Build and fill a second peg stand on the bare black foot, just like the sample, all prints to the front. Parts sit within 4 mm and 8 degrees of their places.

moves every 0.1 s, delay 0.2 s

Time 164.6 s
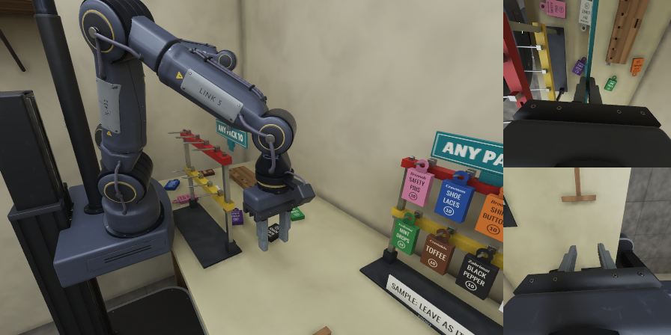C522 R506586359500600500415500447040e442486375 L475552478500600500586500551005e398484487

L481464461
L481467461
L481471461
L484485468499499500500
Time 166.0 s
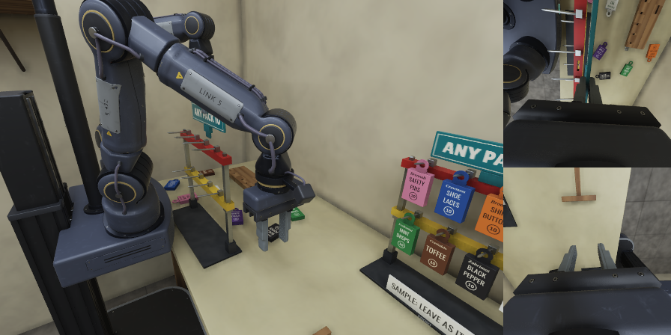C522 R506586359500600500415500447040e442486375 L463536453500600500585500553005e389481480

L493500497
L493500497
L494500498
L494500498501500500500
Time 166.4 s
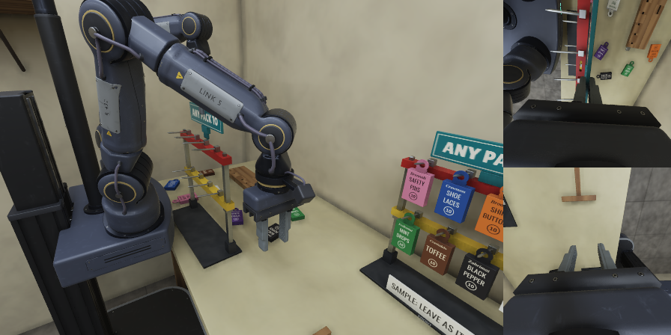C522 R506586359500600500415500447040e442486375 L460537451500600500585500553005e387481480

L494501497
L493501497
L493500498
L494501498
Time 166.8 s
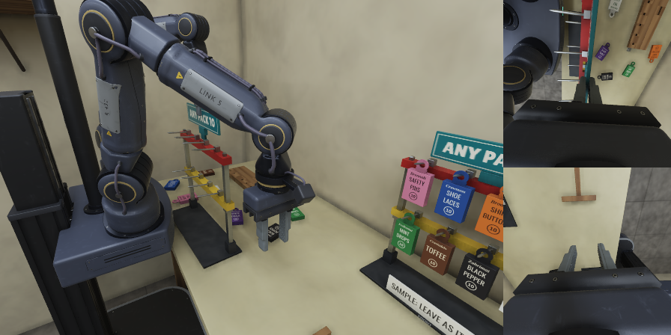C522 R506586359500600500415500447040e442486375 L458537450500600501585499553005e386481480

L497502499
L498503500
L499504501
L499504501
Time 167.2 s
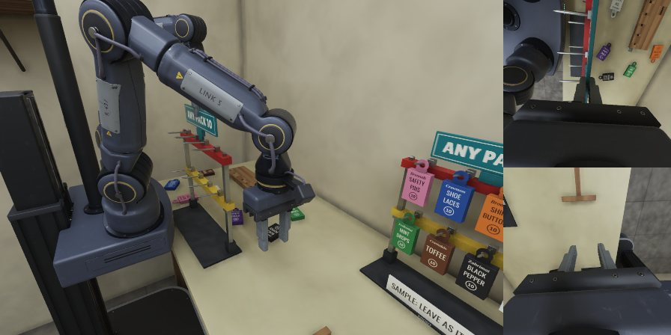C522 R506586359500600500415500447040e442486375 L457539449500600501585499553005e385481481

L498504500
L498504500
L498504501
L499504501
